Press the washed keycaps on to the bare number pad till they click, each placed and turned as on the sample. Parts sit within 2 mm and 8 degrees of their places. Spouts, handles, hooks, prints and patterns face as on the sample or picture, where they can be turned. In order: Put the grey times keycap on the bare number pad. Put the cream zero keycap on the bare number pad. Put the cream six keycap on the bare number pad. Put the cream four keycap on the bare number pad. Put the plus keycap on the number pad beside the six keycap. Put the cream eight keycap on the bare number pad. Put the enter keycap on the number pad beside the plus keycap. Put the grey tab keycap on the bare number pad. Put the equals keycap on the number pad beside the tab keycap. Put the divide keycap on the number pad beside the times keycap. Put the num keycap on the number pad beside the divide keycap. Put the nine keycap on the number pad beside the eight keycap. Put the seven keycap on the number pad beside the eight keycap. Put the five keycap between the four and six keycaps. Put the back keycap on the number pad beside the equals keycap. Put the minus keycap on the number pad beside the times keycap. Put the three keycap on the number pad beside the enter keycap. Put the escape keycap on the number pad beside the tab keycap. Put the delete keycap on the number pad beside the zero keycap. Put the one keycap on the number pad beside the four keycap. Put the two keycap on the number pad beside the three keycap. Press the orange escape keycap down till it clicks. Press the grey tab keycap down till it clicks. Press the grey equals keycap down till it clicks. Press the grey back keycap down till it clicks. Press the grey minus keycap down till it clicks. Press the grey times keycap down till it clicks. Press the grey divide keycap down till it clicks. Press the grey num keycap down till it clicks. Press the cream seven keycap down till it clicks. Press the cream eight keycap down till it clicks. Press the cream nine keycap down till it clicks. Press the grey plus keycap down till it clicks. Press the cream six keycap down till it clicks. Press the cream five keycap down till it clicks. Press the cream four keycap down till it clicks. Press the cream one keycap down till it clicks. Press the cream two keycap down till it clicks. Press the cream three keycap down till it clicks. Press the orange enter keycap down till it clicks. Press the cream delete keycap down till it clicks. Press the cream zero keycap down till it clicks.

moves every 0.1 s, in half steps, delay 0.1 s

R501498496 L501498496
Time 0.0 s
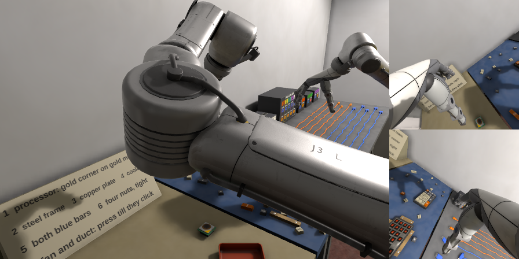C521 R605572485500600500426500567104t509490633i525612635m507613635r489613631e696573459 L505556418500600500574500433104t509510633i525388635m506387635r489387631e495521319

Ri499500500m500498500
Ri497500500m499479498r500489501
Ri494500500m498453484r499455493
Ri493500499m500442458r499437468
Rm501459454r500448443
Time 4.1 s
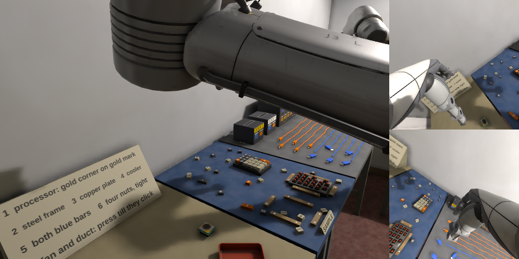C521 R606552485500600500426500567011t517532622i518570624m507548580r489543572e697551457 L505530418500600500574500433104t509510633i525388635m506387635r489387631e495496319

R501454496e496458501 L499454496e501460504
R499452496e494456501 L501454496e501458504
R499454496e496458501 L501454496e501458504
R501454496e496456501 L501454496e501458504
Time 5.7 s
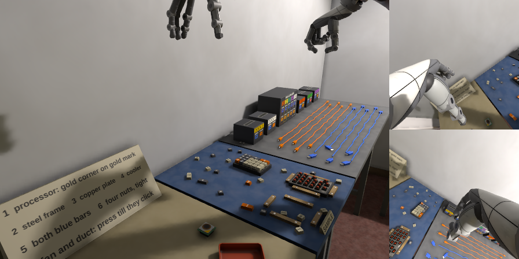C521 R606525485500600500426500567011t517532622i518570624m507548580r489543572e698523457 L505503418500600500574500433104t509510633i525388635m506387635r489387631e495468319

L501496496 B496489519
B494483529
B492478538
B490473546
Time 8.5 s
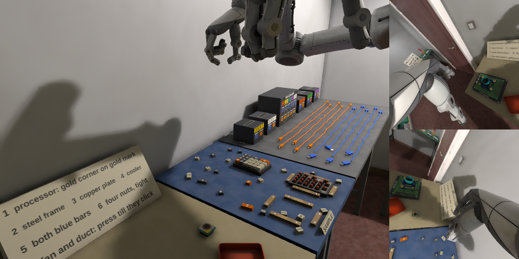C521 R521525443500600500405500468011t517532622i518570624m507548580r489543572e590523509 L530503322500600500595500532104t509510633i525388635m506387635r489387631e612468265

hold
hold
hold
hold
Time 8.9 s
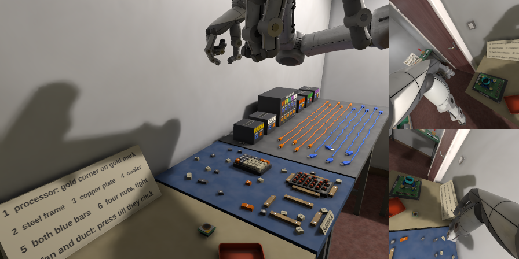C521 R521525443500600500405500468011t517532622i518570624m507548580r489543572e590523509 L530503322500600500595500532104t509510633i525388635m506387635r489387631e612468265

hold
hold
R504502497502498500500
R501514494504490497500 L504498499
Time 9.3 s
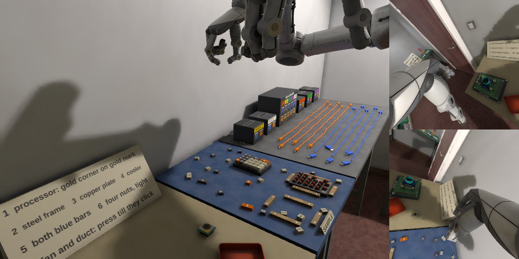C521 R521525443500600500405500468011t517532622i518570624m507548580r489543572e590523509 L530503322500600500595500532104t509510633i525388635m506387635r489387631e612468265

R498530490505480493500e495500495
R497552484507468486500e492500493
R496572480509456484500e490500492
R495588477508446482500e488502490
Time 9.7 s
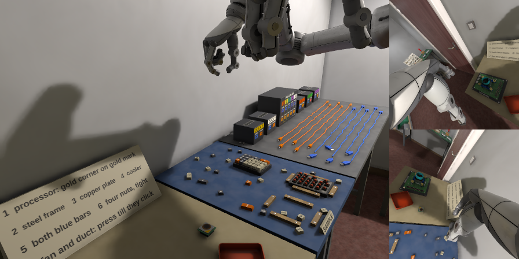C521 R520533441507600505412509452011t517532622i518570624m507548580r489543572e590523509 L531503322500600500595500532104t509510633i525388635m506387635r489387631e612468265

R497600478507440482500e488500490
R500612482501436484500e490500492
R501620485495434487500e490500492
R504624491490436490500e490504490
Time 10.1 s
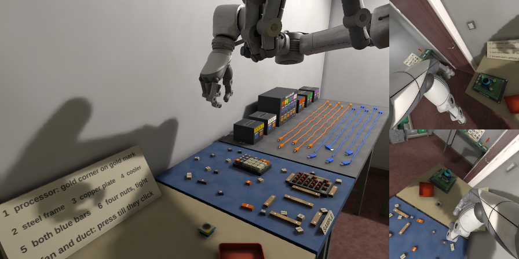C521 R519555437516598514443520421011t517532622i518570624m507548580r489543572e588523508 L530503322500600500595500532104t509510633i525388635m506387635r489387631e612468265

R505626497487440495500e490504490
R505624503484446499500e490504490
R504616511482454504500e490504490
R504606518483462508500e492504491
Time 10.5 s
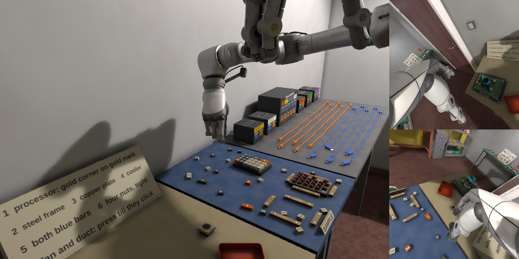C521 R520582437514598511481513403011t517532622i518570624m507548580r489543572e587523506 L530503322500600500595500532104t509510633i525388635m506387635r489387631e612468265

R503596524484470511500e490500492
R501582526486476513500e490500492
R499568527490482512500e492502491
R499554525494486511500e492504491
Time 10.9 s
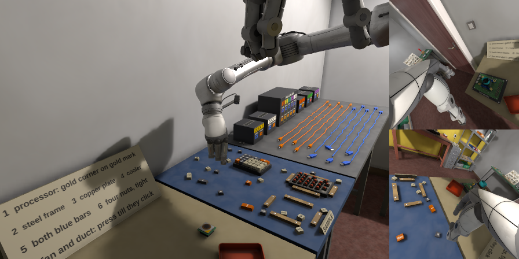C521 R519601441506600502501502400011t517532622i518570624m507548580r489543572e586523506 L530503322500600500595500532104t509510633i525388635m506387635r489387631e612468265

R500536518496490511500e492502493
R500518512
R503504504
hold
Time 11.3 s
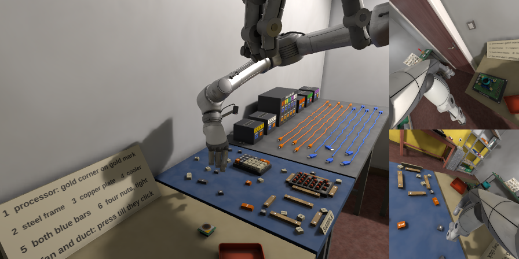C521 R518608445500600500507500400011t517532622i518570624m507548580r489543572e585523505 L530503322500600500595500532104t509510633i525388635m506387635r489387631e612468265

hold
hold
R500524498500498500500
R500554498500496500500
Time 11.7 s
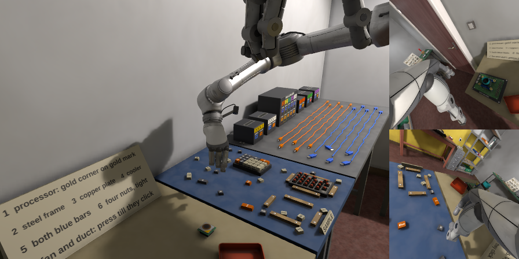C521 R518609445500600500507500400011t517532622i518570624m507548580r489543572e585523505 L530503322500600500595500532104t509510633i525388635m506387635r489387631e612468265

R499580496
R497586496
R500574498
R502554498e490534469
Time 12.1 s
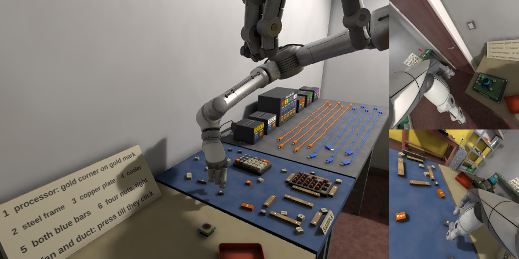C521 R517625445501600500508500400011t517532622i518570624m507548580r489543572e584533499 L530503322500600500595500532104t509510633i525388635m506387635r489387631e612468265

R502532500
R502516498
R504504499
hold
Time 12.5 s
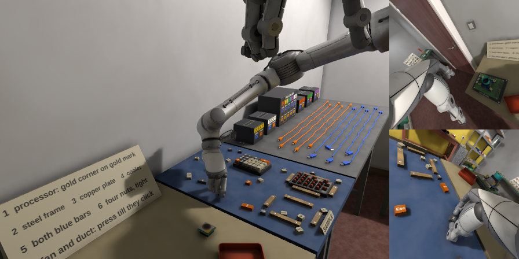C521 R517632444500600500508500400011t517532622i518570624m507548580r489543572e583538496 L531503322500600500595500532104t509510633i525388635m506387635r489387631e612468265

hold
Rt500501501i500498500
Rt500504501i500495500
Rt501504500
Rt501506500i501495500
Rt501506500i501495500
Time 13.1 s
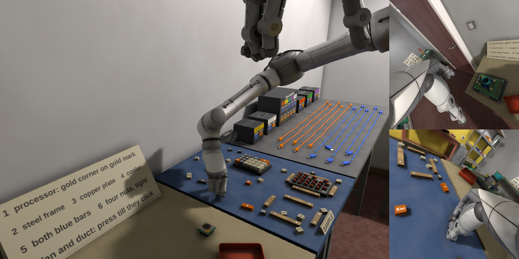C521 R517632445500600500508500400006t517535623i518566624m507547580r489543572e583538496 L530503322500600500595500532104t509510633i525388635m506387635r489387631e612468265

Rt500501499i500499499
Rt500503498i500496498m500500498r500500498
Rm500500496r500500497
R502496498t500504499r500500497
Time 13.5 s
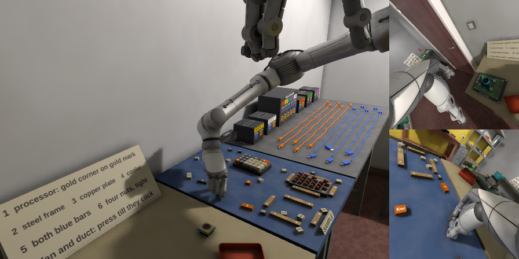C521 R517632445500600500508500400004t517536622i518565624m507548580r489543571e583538496 L530503322500600500595500532104t509510633i525388635m506387635r489387631e612468265

R502488498m500500497r500500497
R504476499m500500497r500500497
R513462501500508502500i501496499m500500497
R526454505500518502500r500501498
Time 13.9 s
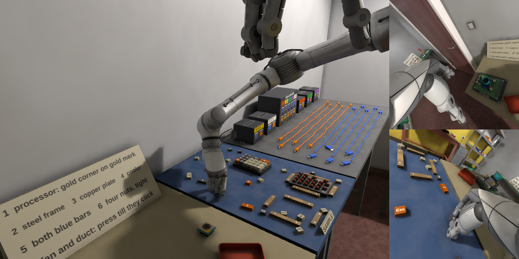C521 R517630444500600500508500400004t517537622i518565624m507548575r489544567e583537497 L530503322500600500595500532104t509510633i525388635m506387635r489387631e612468265

R549456508500530500500
R572464514500538500500
R591476516500542500500e557434568
R602484518498540500500
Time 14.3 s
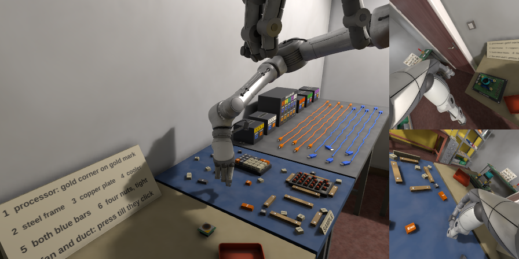C521 R526622446500600501489501401004t517536622i519565624m507548573r489544565e592527509 L530503322500600500595500532104t509510633i525388635m506387635r489387631e612468265

R604492517498540500500
R603498515498540500500e582484548
R603500513498540498500e604522546
R605500515498540498500e619538543
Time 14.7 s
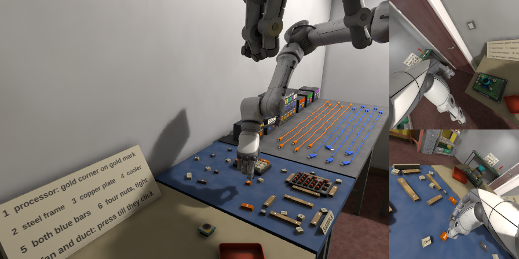C521 R546620450500600501461501408004t517536622i519565624m507548573r489545565e606516521 L530503322500600500595500532104t509510633i525388635m506387635r489387631e612468265

R606500517498540500500e634548535
R606502519500540502500e652560526
R605506523502542502500e666568510
R603508524502544502500e671566495
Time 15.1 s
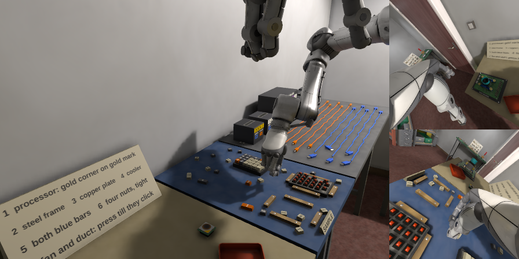C521 R568620453500600499438500422004t517536622i519565624m507548573r489545565e633524529 L531503322500600500595500532104t509510633i525388635m506387635r489387631e612468265

R595510523502544502500e667562479
R586512521502544500500e660562463
R565512517502544500500e637560451
R546512513502544500500
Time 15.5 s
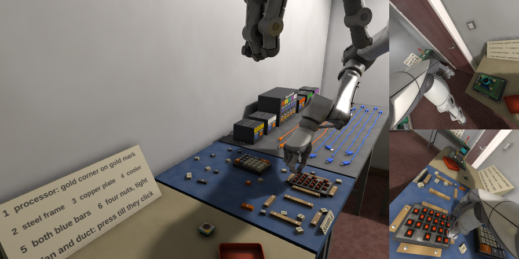C521 R587621457500600499417499444004t517536622i519565624m507548573r489545565e668536526 L531503322500600500595500532104t509510633i525388635m506387635r489387631e612468265

R524508509502548500500
R511506504502556500500
R502502502502564500500
R502502500502570500500
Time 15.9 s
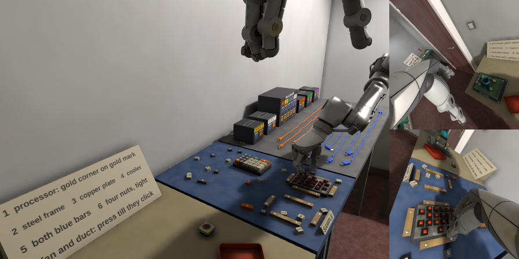C521 R593622459500600499403500475004t517536622i519565624m507548573r489545565e689550512 L530503322500600500595500532104t509510633i525388635m506387635r489387631e612468265

R502500502502572500500
R504502499502574500500e527592366
R502502500502574500500
R502502500502572498500
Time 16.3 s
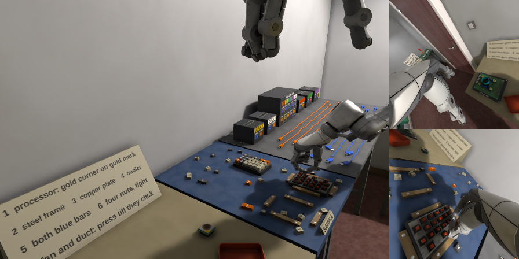C521 R593622459499600499403499525004t517536622i519565624m507548573r489545565e699568487 L531503322500600500595500532104t509510633i525388635m506387635r489387631e612468265

R504502499502560498500e480556406
R504502499502544498500e472534455
R502502500502526498500e477516486
hold
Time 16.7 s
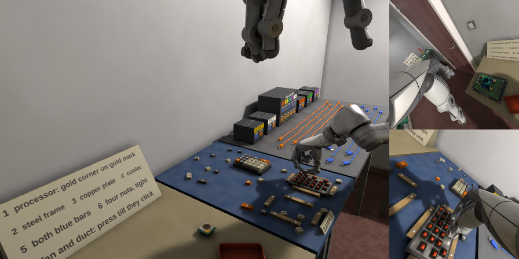C521 R593622458499600499422500563004t517536622i519565624m507548573r489545565e698579469 L530503321500600500595500532104t509510633i525388635m506387635r489387631e612468265

R502502500502502500500
hold
hold
hold
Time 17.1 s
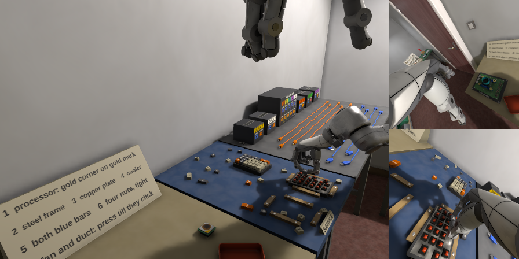C521 R593623459500600500425500567004t517536622i519565624m507548573r489545565e697580468 L531503322500600500595500532104t509510633i525388635m506387635r489387631e612468265

hold
hold
R500500502
hold
hold
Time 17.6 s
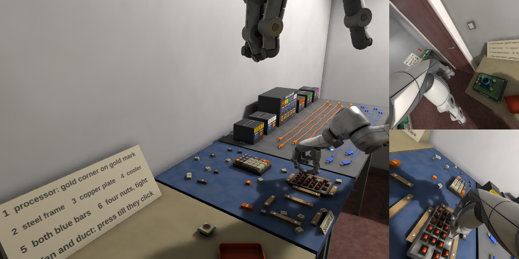C521 R593623459500600500425500566004t517536622i519565624m507548573r489545565e697580468 L531503322500600500595500532104t509510633i525388635m506387635r489387631e612468265

hold
R502504500500504500500e493504504
R502510500500508500500e489506506
R502512502e491504504
R502512502t501503499i500497498e496502501
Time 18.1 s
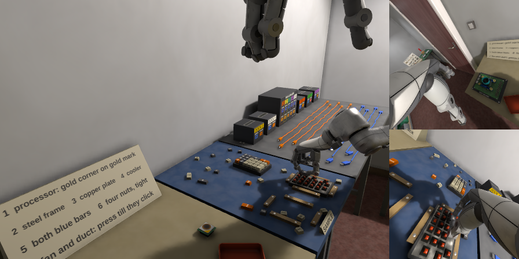C521 R593624459500600500428500569004t517536622i519565624m507548573r489545565e696580469 L531503322500600500595500532104t509510633i525388635m506387635r489387631e612468265

R502510502t500501500i500499500
Rt500499500i500501500
hold
Rt500499500i500501500
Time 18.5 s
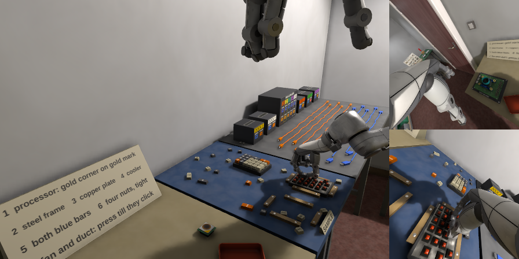C521 R593626459500600500428500569005t517536622i519566624m507548573r489545565e696581469 L531503322500600500595500532104t509510633i525388635m506387635r489387631e612468265

Rt500499500i500501500
Rt500497500i500503500
Rt500497500i500503500
Rm500500503r500499503
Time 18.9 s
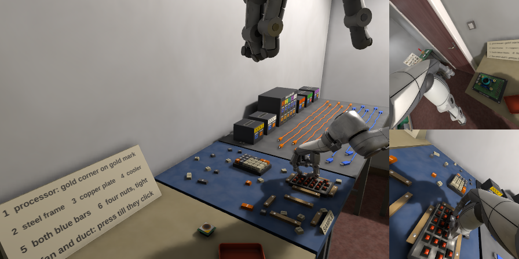C521 R593626459500600500428500569008t517533622i519568624m507548573r489545565e696581469 L531503322500600500595500532104t509510633i525388635m506387635r489387631e612468265

Ri499501500m500500504r500499504
R502488500
R500478500
R490476502500496500500m500500502r500500501
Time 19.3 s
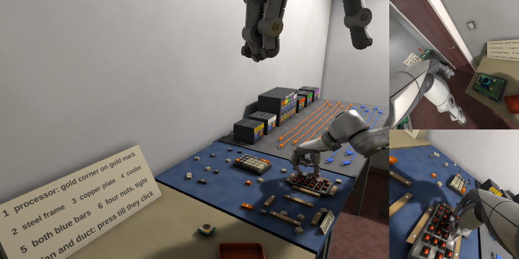C521 R593625459500600500428500569010t517532622i518570624m507547577r489544569e696581469 L531503322500600500595500532104t509510633i525388635m506387635r489387631e612468265

R478480504500492500500r500500502
R453484508500486500500m500500502
R431488510500482500500m500500502e425514542
R411492514500480500500e408514548
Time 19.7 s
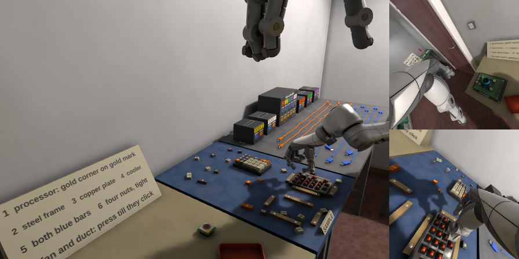C521 R586621460500600500423500564010t517532622i518570624m507547579r489543571e690582472 L531503322500600500595500532104t509510633i525388635m506387635r489387631e612468265

R399494517498480500500e399512544
R395494518500480500500e398508538
R395496516500480500500e397502536
R395496516500480502500e401496533
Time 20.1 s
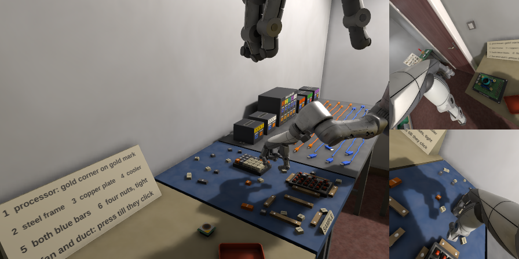C521 R565620463501600500415501552010t517532622i518570624m507547580r489544571e671584481 L530503322500600500595500532104t509510633i525388635m506387635r489387631e612468265

R395496518500480502500e404492530
R395496518500480502500e405488526
R395498516498480502500e406486522
R395498516498480502500e406482518
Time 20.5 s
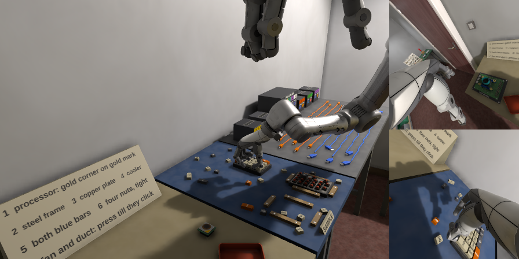C521 R543620467501600500408501539010t517532622i518570624m507547580r489544571e650583487 L530503322500600500595500532104t509510633i525388635m506387635r489387631e612468265

R395496516500480502500e407478513
R395496516500482502500e406474509
R395498516500482502500
R397500515500480502500
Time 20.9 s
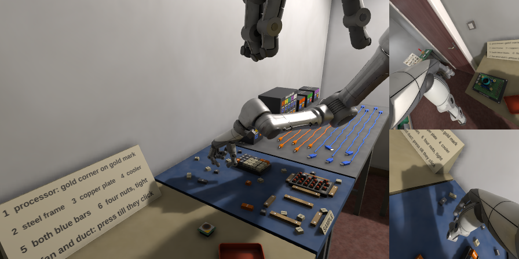C521 R520620470501600500403501526010t517532622i518570624m507547580r489544571e631578491 L530503322500600500595500532104t509510633i525388635m506387635r489387631e612468265

R399500515500480502500
R407500515498480502500
R419500513500480502500
R442500508501484504500
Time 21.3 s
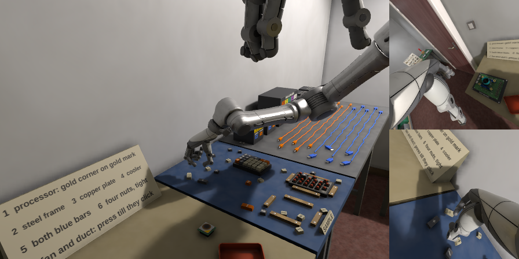C521 R499621473501600499401501512010t517532622i518570624m507547580r489544571e612571490 L530503322500600500595500532104t509510633i525388635m506387635r489387631e612468265

R462498506501488504500
R484500501
hold
hold
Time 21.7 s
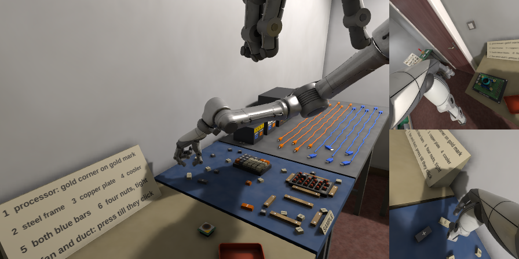C521 R492621475500600500400500505010t517532622i518570624m507547580r489544571e604567489 L530503322500600500595500532104t509510633i525388635m506387635r489387631e612468265

hold
R504498499
hold
R505496497500498500500
hold
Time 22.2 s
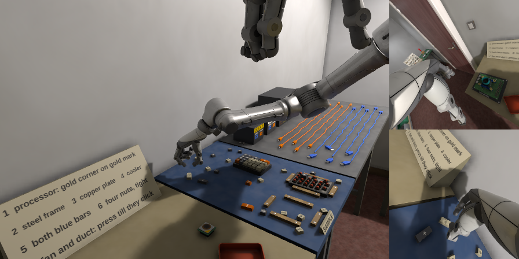C521 R492621475500600500400500505010t517532622i518570624m507547580r489544571e605567489 L530503322500600500595500532104t509510633i525388635m506387635r489387631e612468265

R504496497500500500500
hold
hold
R500518498
R495540495
